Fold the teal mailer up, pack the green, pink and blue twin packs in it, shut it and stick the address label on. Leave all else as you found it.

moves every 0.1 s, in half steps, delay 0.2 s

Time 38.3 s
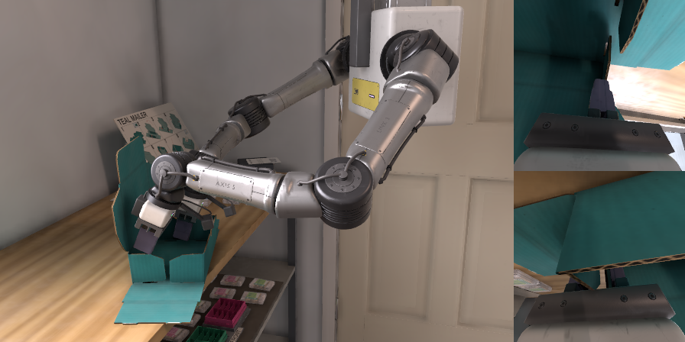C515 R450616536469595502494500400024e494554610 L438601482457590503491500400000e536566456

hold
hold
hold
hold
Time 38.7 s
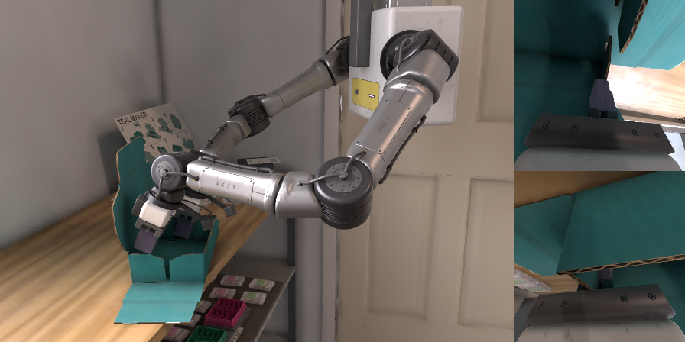C515 R450616536469595501495500400003e494554610 L438602482457590503491500400000e536566456

R503510503501500504500 L516480482501494496540
R499506502501498504500 L524460457500490494540
R498504499 L523464423499492496540
L519490403499498496540
R498504501499500504500 L518504393501500496540
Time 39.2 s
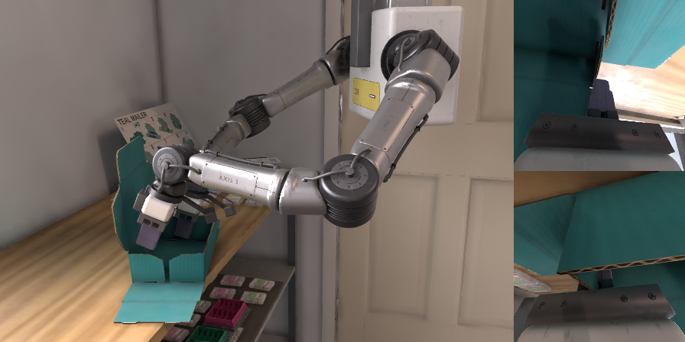C515 R450616536469595501495500400003e494554609 L441596476459591501495500400000e537564453

R498504501497500503500 L518506391501500496540
R498504501495500505500 L518506393499500496540
R498504501495500505500 L518506393499500496540
R498504501495500505500 L516508392499500496540
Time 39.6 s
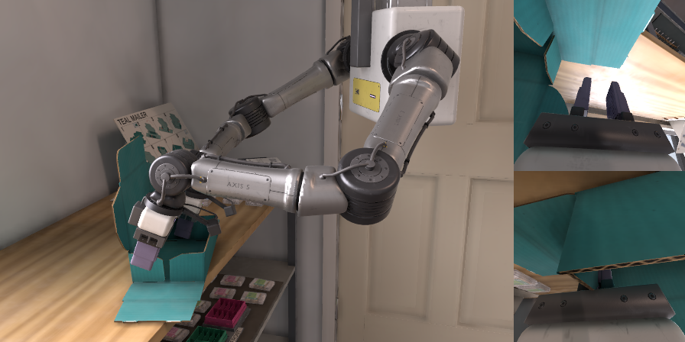C515 R450616536469595500496499400003e494554610 L444597454462593502496500400032e542559445

R498504501495500505500e497498510 L515514394499500496540
R498504501495500505500 L514538414499500498540
R497504503495500505500 L511562439
L507574469501498498500
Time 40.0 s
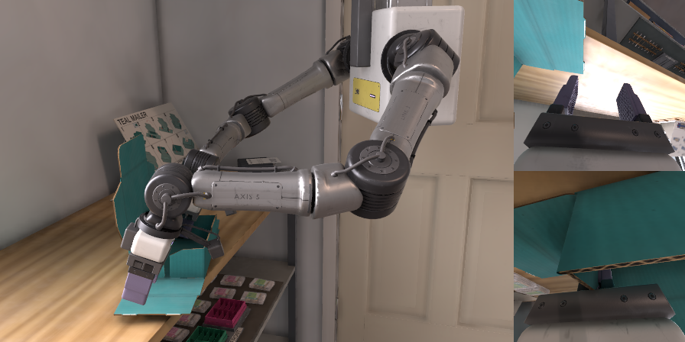C515 R450616536469595496496495400003e493554612 L447599432465594502495500400068e544555441

R499506502495500503500 L501566488
R499506502497500503500 L498542499
hold
hold
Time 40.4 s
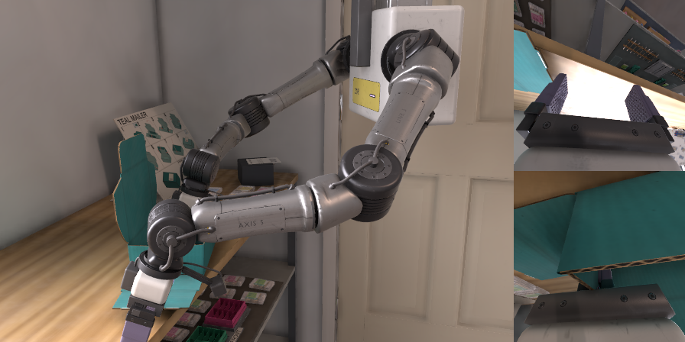C515 R449616536469595493496491400003e493554613 L448613426466594502496500400094e542558444

hold
hold
L503496519
L502490538e515500490
R499506502501500504500 L502480544
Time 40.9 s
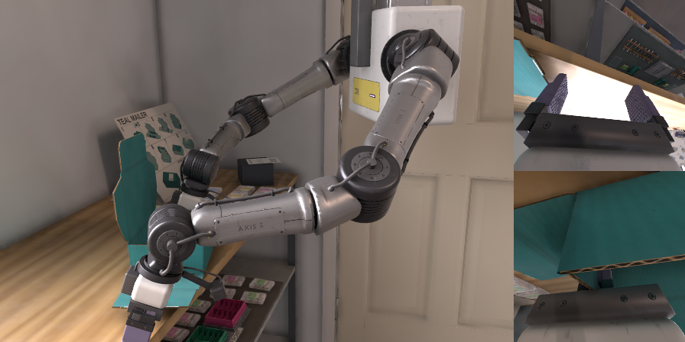C515 R449616536469595493496491400003e493554613 L448613426466594501496500400094e542559445

R499506502503500503500 L501470542
R501506496505500504500 L500468552
R502506494503500503500 L502474561502502501500
R501504496503500505500 L502494561
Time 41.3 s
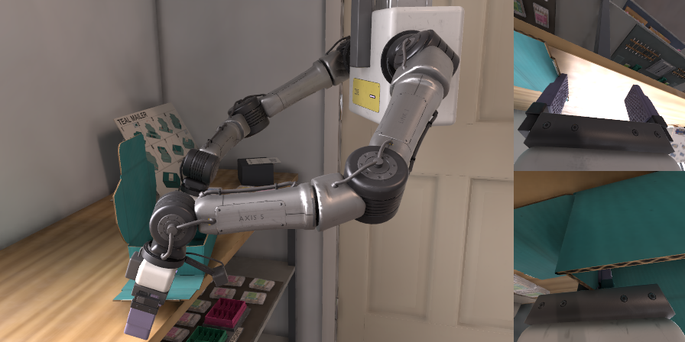C515 R449616537469595496496494400003e493554613 L448609432466594500497499400092e545558442

R501504496501498504500 L501518554
R501504496503498505500 L501544540
R501506496503500503500 L502556521
R501508496 L504568514
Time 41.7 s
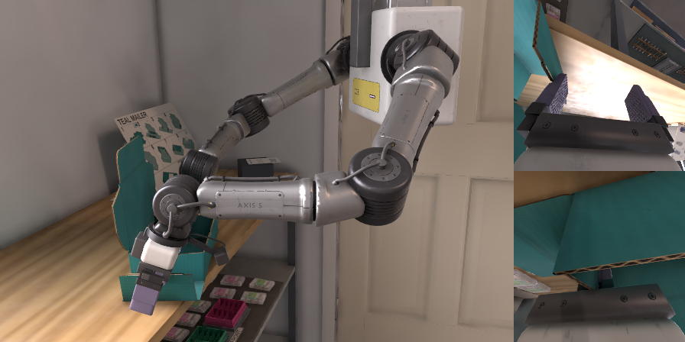C515 R449616537469595500496499400003e493554611 L448606443465594501496500400093e546559442

R502510499 L504566514
L501516511
L501488511
L501470519
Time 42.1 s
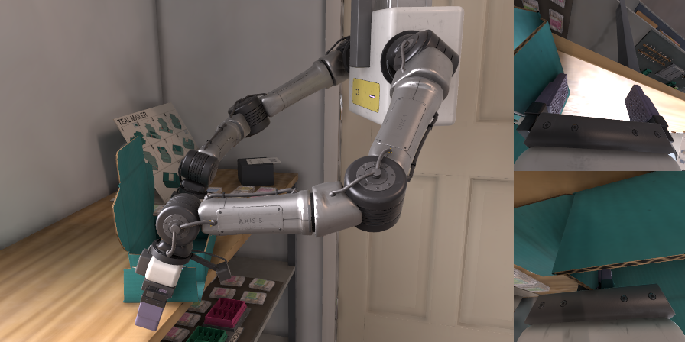C515 R449616536469595501496500400003e493553609 L449616446466594502496501400093e546563445

L501460525
L503458534
L503462542
L502468546
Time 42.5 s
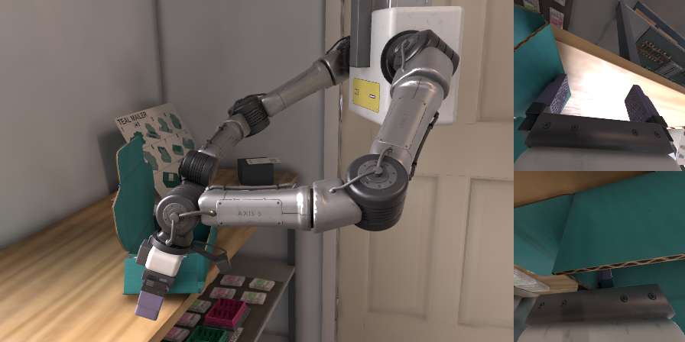C515 R449616536469595501496500400003e493553610 L449610448466594501496499400092e546562444

L502472551
L503476555
L503480557500500500467
L503482571
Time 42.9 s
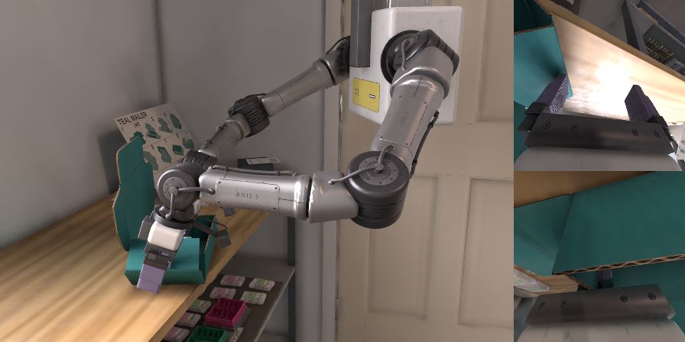C515 R449616536469595501496500400003e493553609 L449602456466594501496500400093e546561443

L505484587
L504492582
L503500563
L502516551
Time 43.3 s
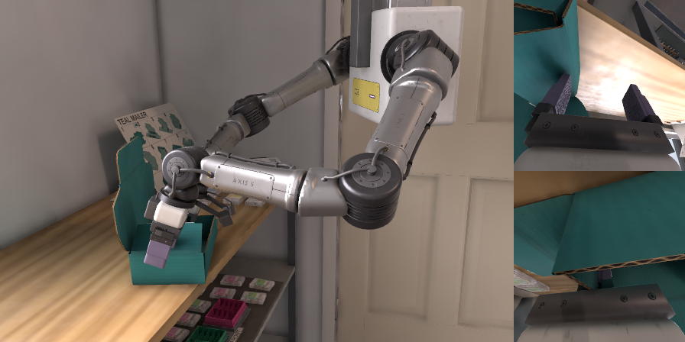C515 R449616536469595501496500400003e493553609 L449597470466594501496500400079e544562446

L503530540
L503542528
L503546513
L502546501
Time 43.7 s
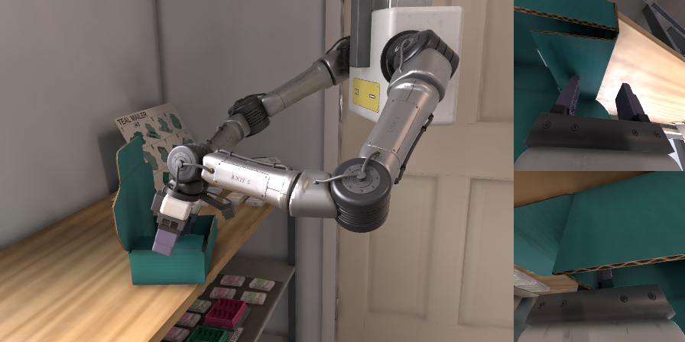C515 R449616536469595501496500400003e493553609 L450600481465594501496499400060e541565450

L502542492
L502538484
L503534482
L504522487
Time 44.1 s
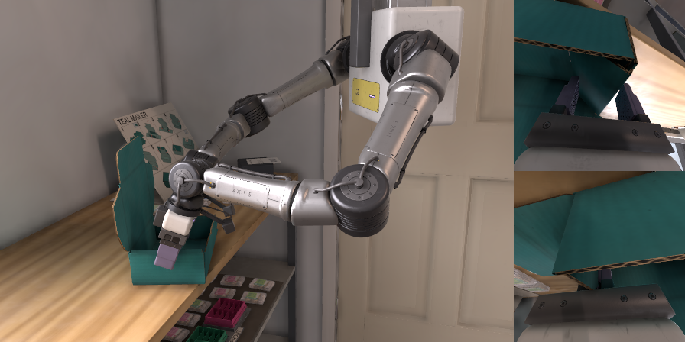C515 R449616536469595501496500400003e494553609 L450608482466594501496500400060e542569453

hold
L502502499
L502502499500500500460
L502502499500500500460e497494495
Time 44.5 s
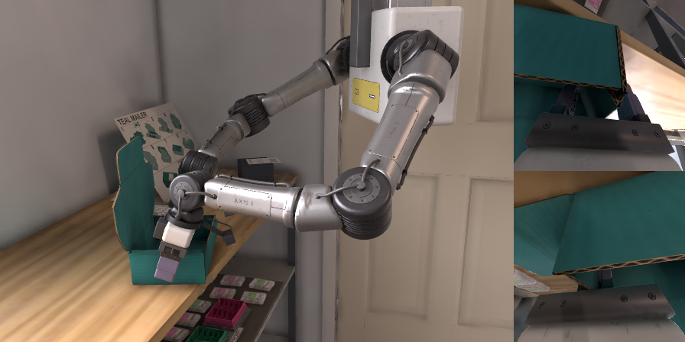C515 R449616536469595501496500400003e494553609 L450613480465594501496500400060e543570453

L502500499500500500460
hold
L502500499500500500460
L501500498498500499460
L502500494498500499465
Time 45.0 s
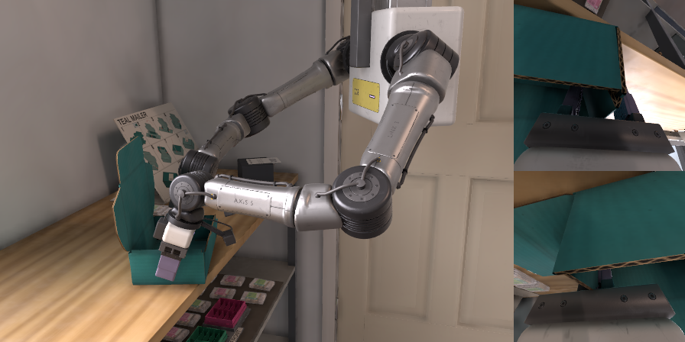C515 R449616536469595501496500400003e494553609 L450613480465594502496500400044e543569452

hold
hold
hold
hold
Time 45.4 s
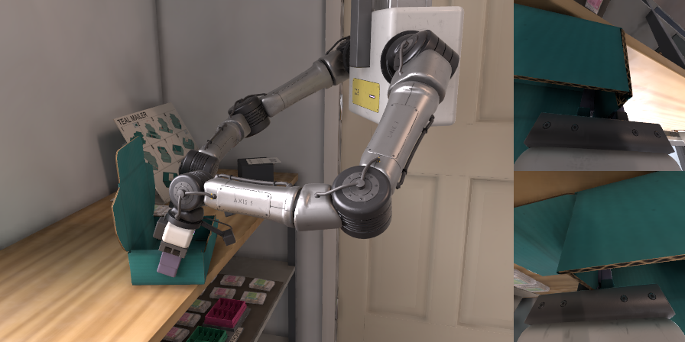C515 R449616536469595501496500400003e494554609 L450613480466594502496500400013e543569452

hold
L501512502
L503522503
L503528503
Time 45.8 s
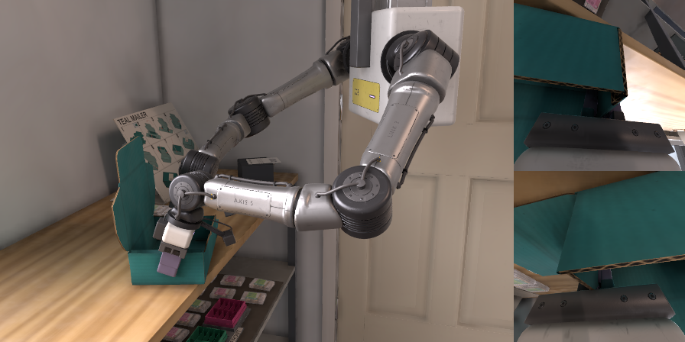C515 R449616536469595501496499400003e494554609 L450613480466594501496500400010e543569452

L503534503
L503538503
R501510504501500504540 L505538504
R501510504501500504540 L505538504
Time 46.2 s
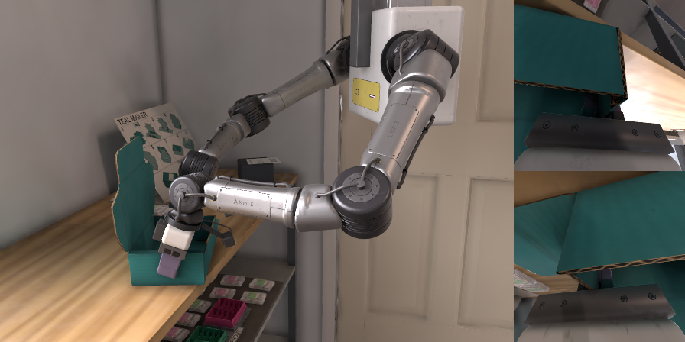C515 R449616536469595501496500400003e494553609 L450614479465594501496500400009e543569452

R501510504501500504540 L505540504
R501510504501500504540
R501510504501500504539 L505540504501502498510
L505540504501502498507
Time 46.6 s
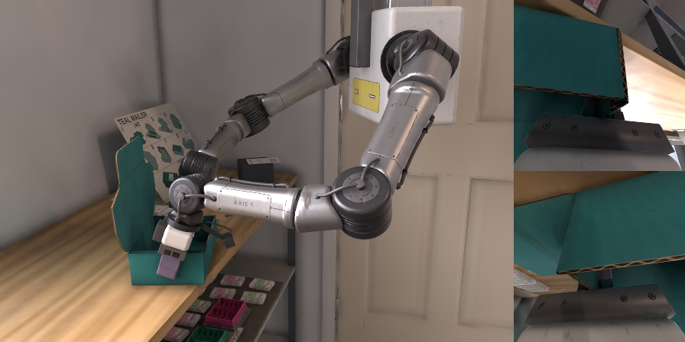C515 R449616536469595501496500400005e494554609 L449614479465594501496500400009e543569453

hold
hold
hold
hold
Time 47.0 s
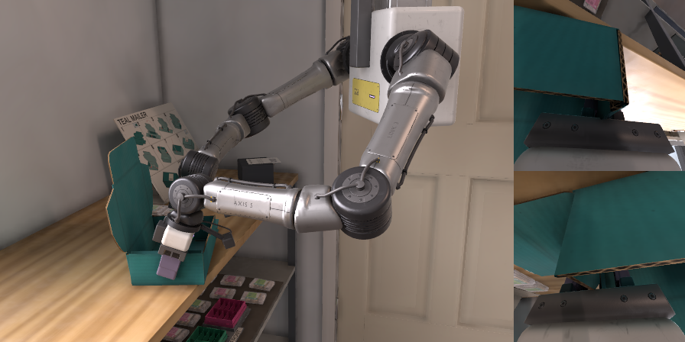C515 R449616535469595501496500400041e494554609 L449614479465594501496500400009e543569453

L503530503
L503516503
L503502503
L503500505
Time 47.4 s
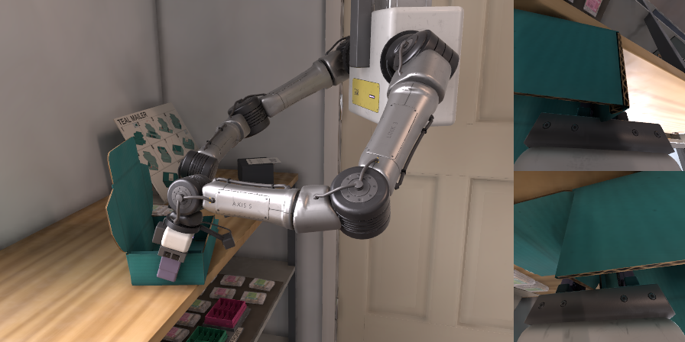C515 R449617536469595501496500400044e494554609 L450615480467595501496500400016e543569453

hold
hold
hold
L504502501
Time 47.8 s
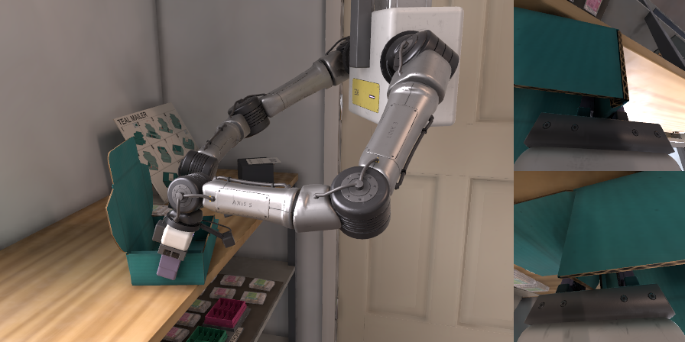C515 R449617536469595501496500400044e494554609 L450614480467594502495500400016e543569453

L504500501499498502484
L504500501
hold
L502502501
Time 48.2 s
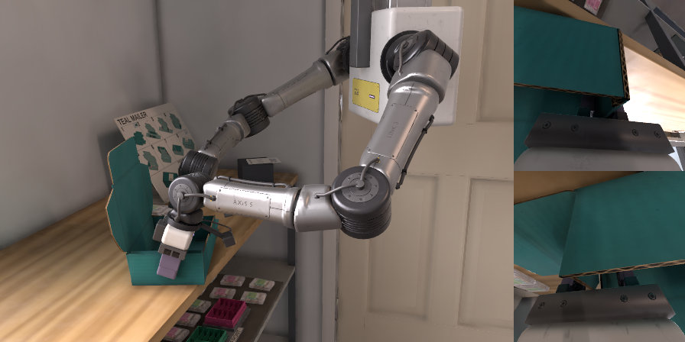C515 R449616536469595501496500400044e494554609 L450614480466594501496500400016e543569452

hold
R504508501
hold
L501510502
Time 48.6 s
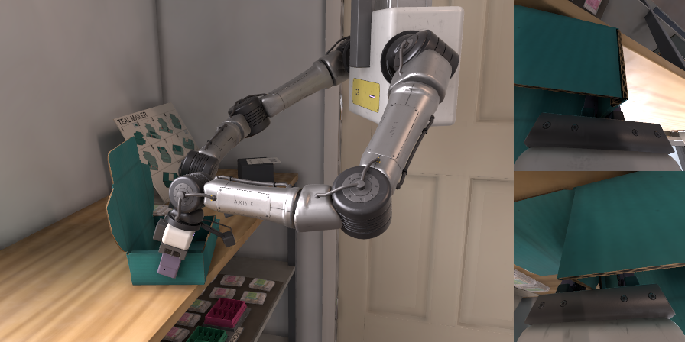C515 R449617536469595501496500400044e494554609 L450614480466594501496500400009e543569452

L501516502
L502524501
L502532501
L502538501
L504542501
L504542501
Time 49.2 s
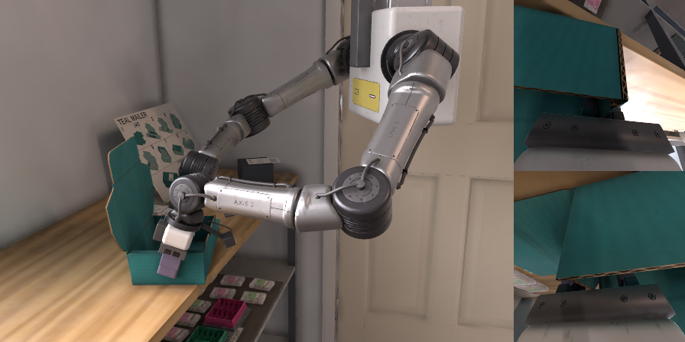C515 R449617536469595501496500400044e494554609 L450614480465594501496500400009e543569453

L504542501
hold
L504542501501500498510
L504542501501500498507
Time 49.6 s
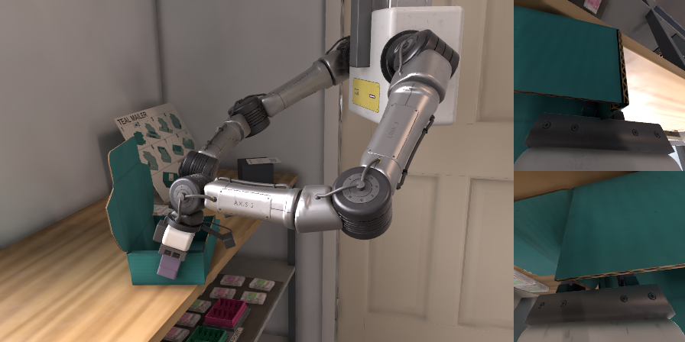C515 R449617536469595501496500400044e494554609 L450614480465594501496500400009e543570453

hold
hold
hold
L502536501499500502500
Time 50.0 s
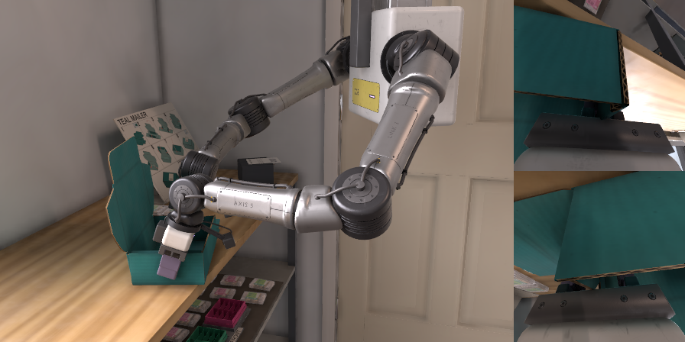C515 R449617536469595501496500400044e494554609 L450615480466594501496500400012e543570453

L501532502
L501518502
L501502502
L501500502
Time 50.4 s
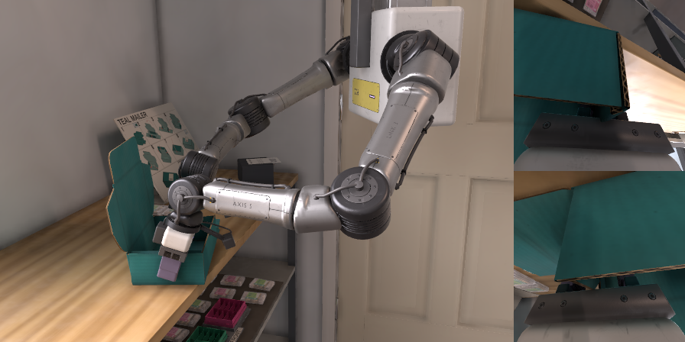C515 R449617536469595501496500400044e494554609 L450615480467594501496500400016e543570453

hold
hold
hold
L502502501
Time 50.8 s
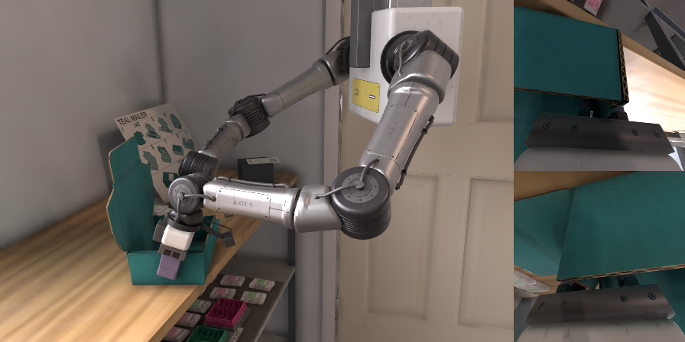C515 R449617536469595501496500400044e494554609 L450614480466594501496500400016e543570453

L504500501499500502484
L504500501
hold
hold
hold
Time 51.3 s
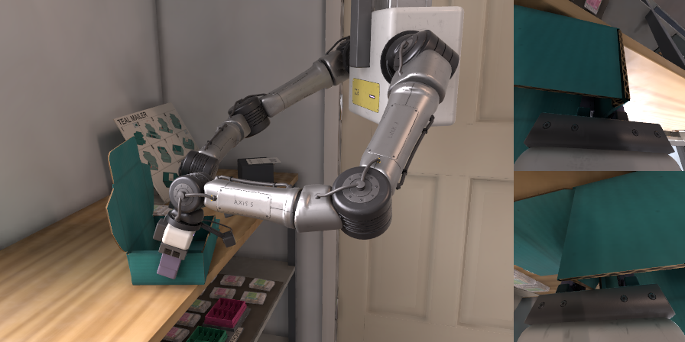C515 R449617536469595501496500400044e494554609 L450614480466594501495500400016e543569452

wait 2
L502510501
L502516501
L502524501
L502532501
L502538501
L502544501
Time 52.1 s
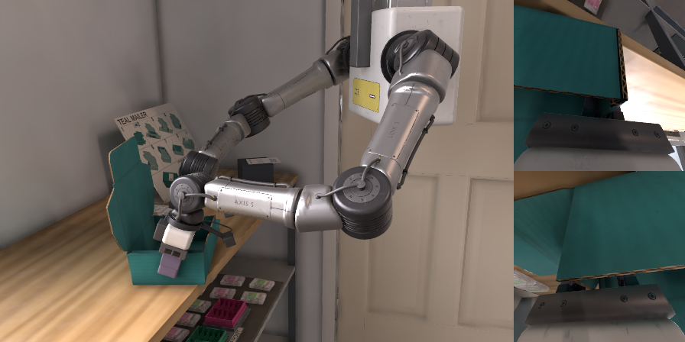C515 R449617536468595501496500400044e494554609 L450614480465594501496500400009e543569453

L502544501
L504544501
L504544501
L504544501501500498510
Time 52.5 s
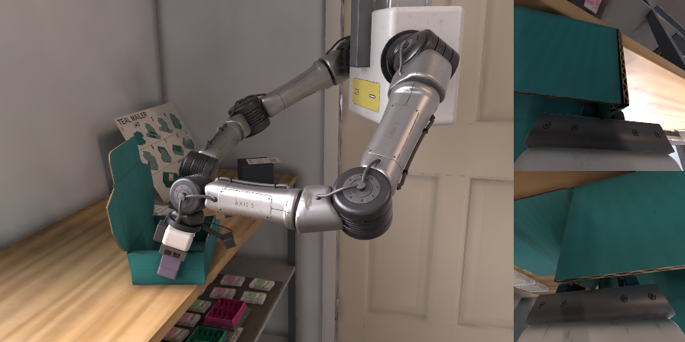C515 R449617536468595501496500400044e494554609 L450614480465594501496500400009e543570453

L504544501501500498507
hold
hold
hold
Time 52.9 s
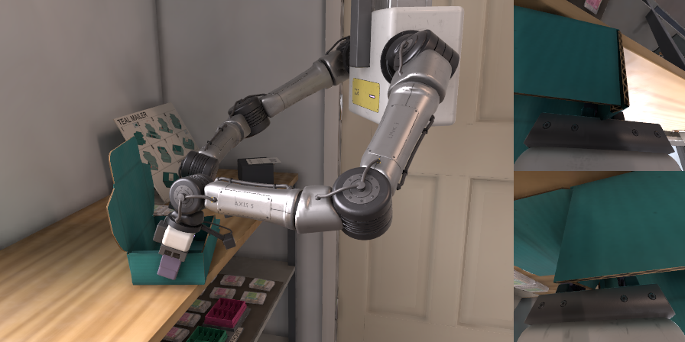C515 R449617536469595501496500400044e494554609 L450615480465594502496500400009e543570453

hold
L502534501
L502518501
L500502500
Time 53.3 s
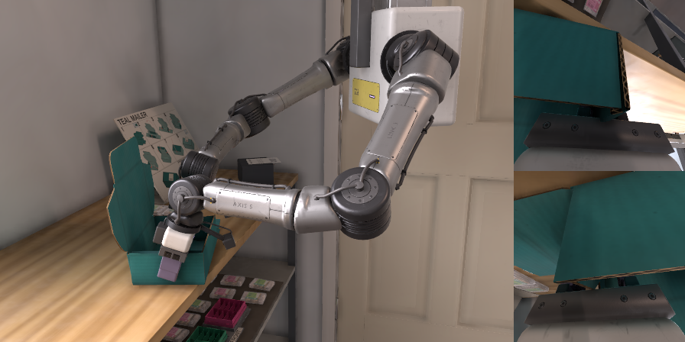C515 R449617536469595501496500400044e494554609 L450615480467594501496500400016e543570453

L499498502
hold
hold
hold
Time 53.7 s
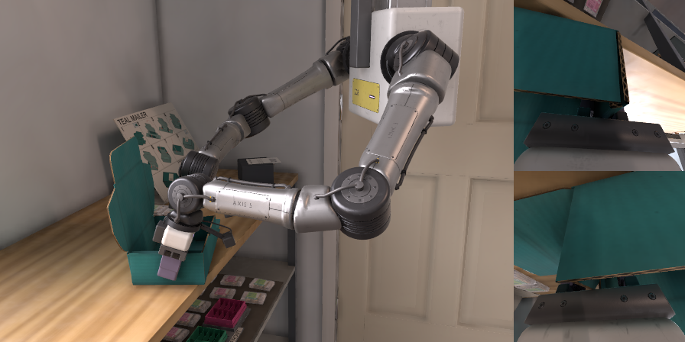C515 R449617536469595501496500400044e494554609 L450615480467594501496500400016e543570453

L502498499491500502500
L503492497485500502500
L502494499489500501484
hold
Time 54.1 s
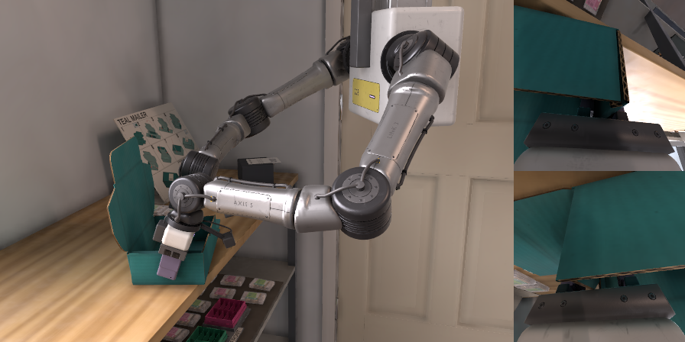C515 R449617536469595501496500400044e494554609 L450614480466594500496498400016e543570453

hold
L502500499
hold
hold
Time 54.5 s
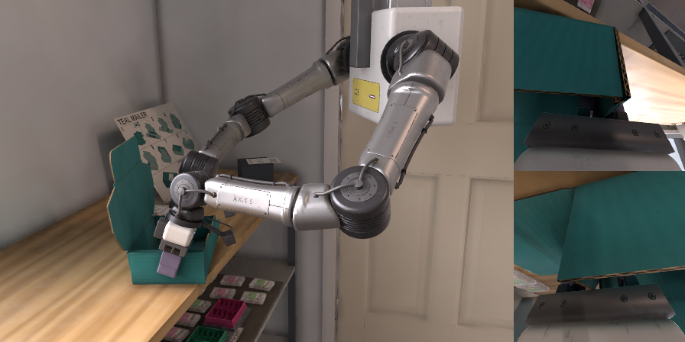C515 R449617536469595501496500400044e494554609 L450613480466594495496493400016e542569453

hold
hold
L503504497494500500500
hold
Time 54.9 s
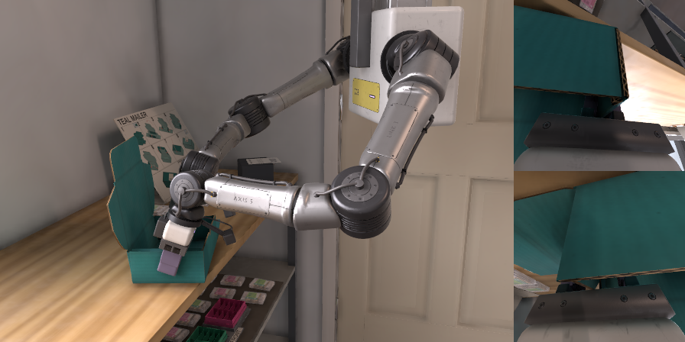C515 R449617536468595501496500400044e494554609 L450613480466594497496495400009e543569453

hold
L503514497
L503522497
L503528497
L502532499
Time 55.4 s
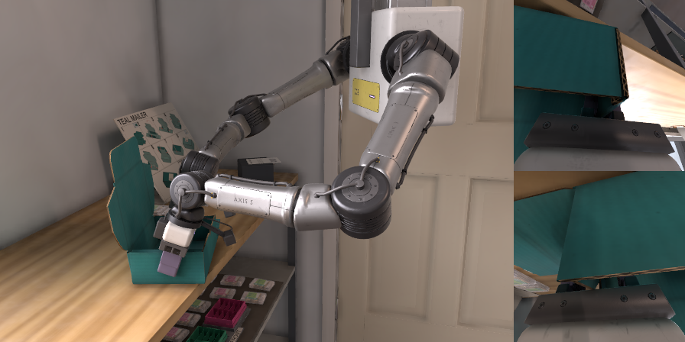C515 R449617536468595501496500400044e494554609 L450614480466594498496496400009e543569453

L502538499
L504540499494500498504
L504540499
L504540499496500499500
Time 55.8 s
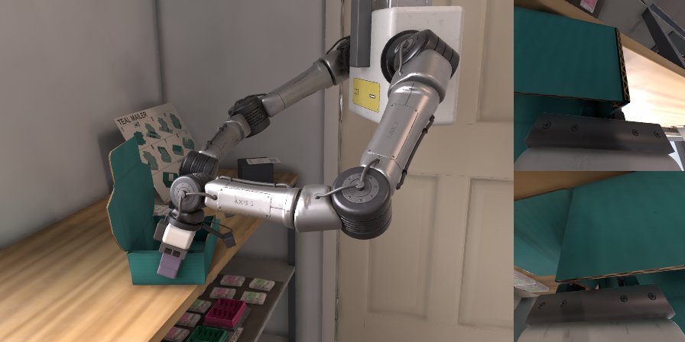C515 R449617536468595501496500400044e494554609 L450614480465594498496496400010e543570453

hold
hold
hold
hold
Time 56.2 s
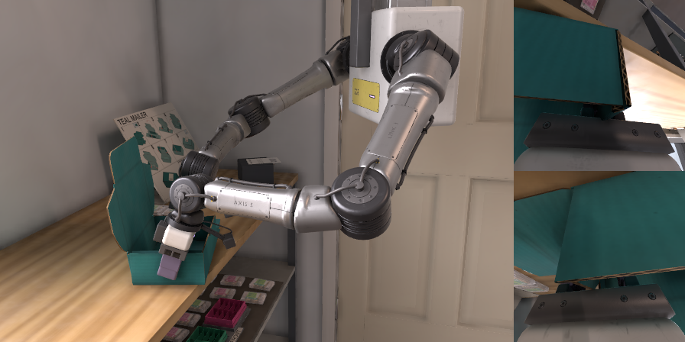C515 R449617536468595501496500400044e494554609 L450615480466594498496497400010e543570453

hold
hold
hold
L504536499
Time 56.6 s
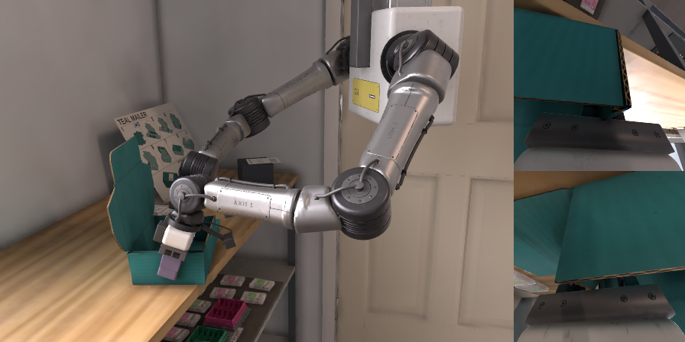C515 R449617536468595501496500400044e494554609 L450615480466594498496497400010e543570453

hold
hold
hold
hold
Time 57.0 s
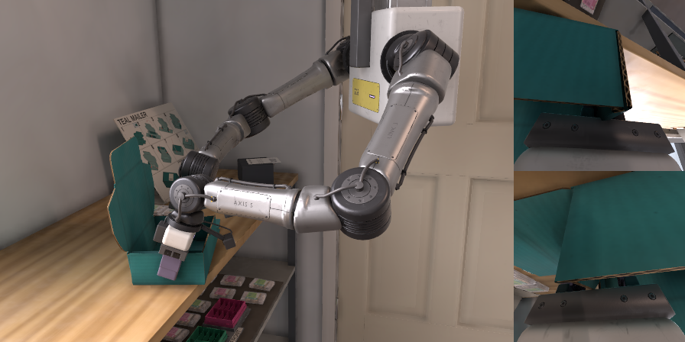C515 R449617536468595501496500400044e494554609 L450615480466594498496497400010e543570453

hold
hold
hold
hold
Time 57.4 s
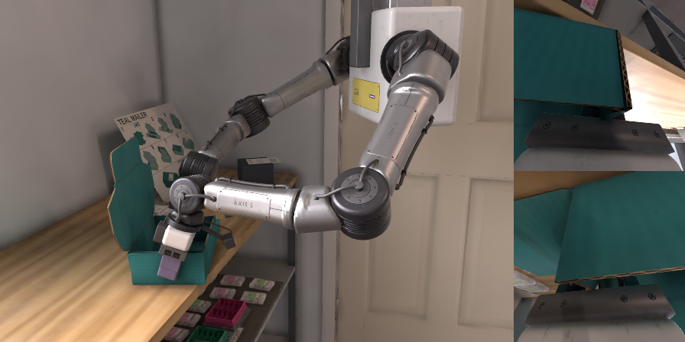C515 R449617536468595501496500400044e494554609 L450615480466594498496497400010e543570453

L504522501500500500500
L505512504502500501510
L503502503502500501503
L503494503501502502500
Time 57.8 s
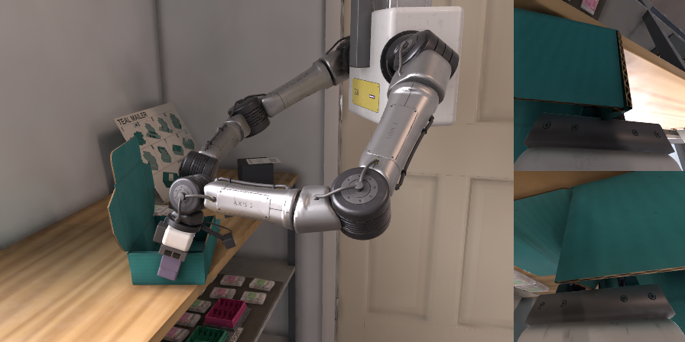C515 R449617536468595501496500400044e494554609 L450615480466594499496498400010e543570453

L503492503501502502500
L501496502501500502497
L500502500499500502492
hold
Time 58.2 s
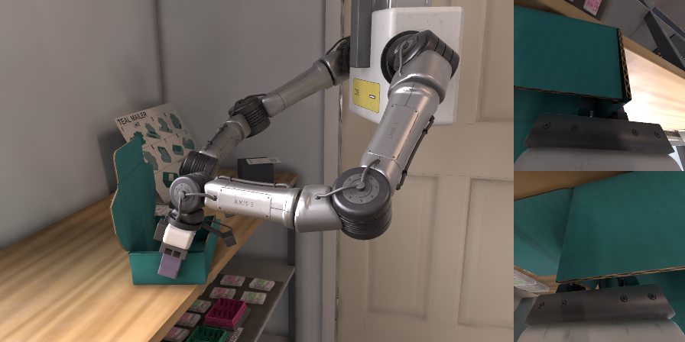C515 R449617536469595501496500400044e494554609 L450614480466594501496499400011e543570453

hold
L502506501500500500497
L502512501
L502522501499500502506
L502528501
L504534501
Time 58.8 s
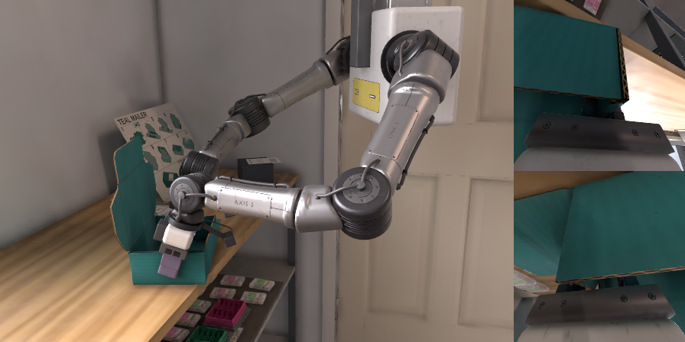C515 R449617536468595501496500400044e494554609 L450614480466594501496499400009e543570453

L504538501
L504540501
L504542501
L504544501
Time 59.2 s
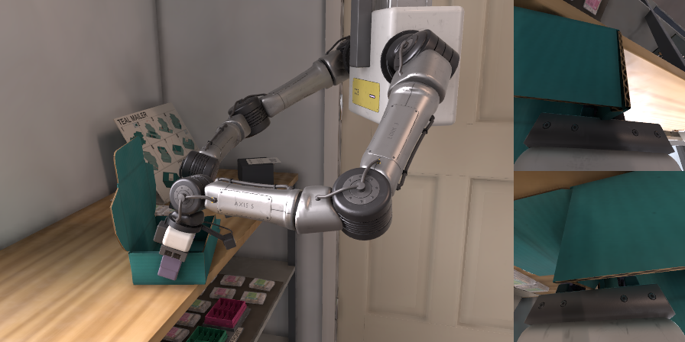C515 R449617536468595501496500400044e494554609 L450615480466594501495499400010e543570453

hold
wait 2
L504544501498500501490
L504546501495500503500
L504546499493498502500
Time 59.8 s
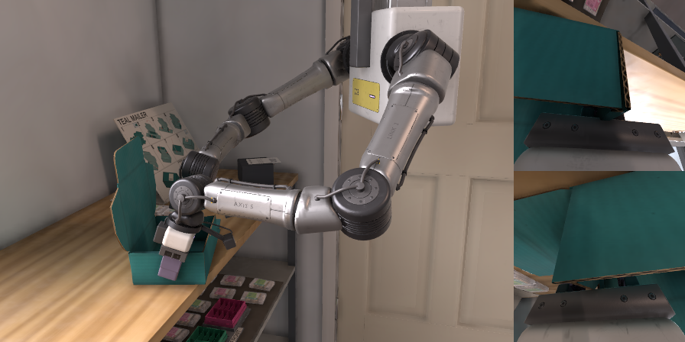C515 R449617536468595501496500400044e494554609 L450615480466594501495499400009e543570453

L504548499491498502500
hold
L504548499493498502506
L504548501495498503500
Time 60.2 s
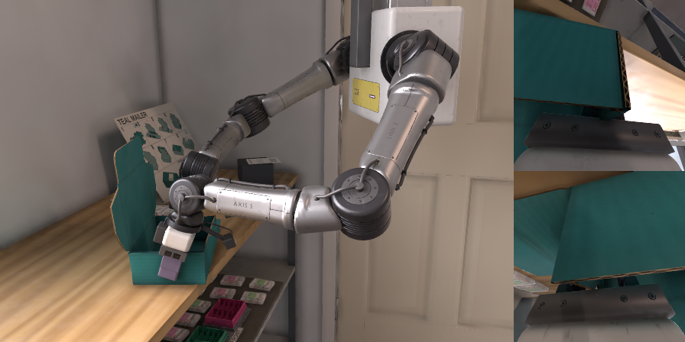C515 R449617536468595501496500400044e494554609 L450615480467594500495498400009e543570453

L504548501499498502500
L503548503501498502500
L503548503503498503510
L503548503503500503506
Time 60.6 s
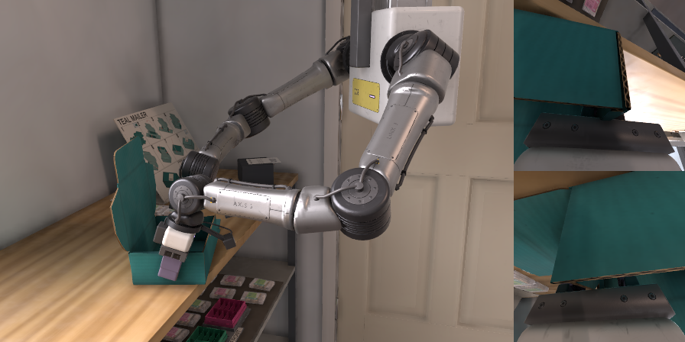C515 R449617535468595501496500400044e494554609 L450615480467594500495499400009e543570454

L503544503501500504500
L503532503
L503518503e507500498
L503506505
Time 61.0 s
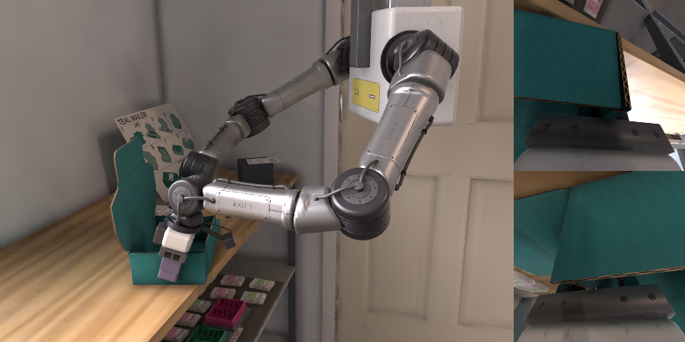C515 R449617535468595501496500400044e494554609 L450616480468595501496500400015e543570454

L503496505
L503496505
L501498502
hold
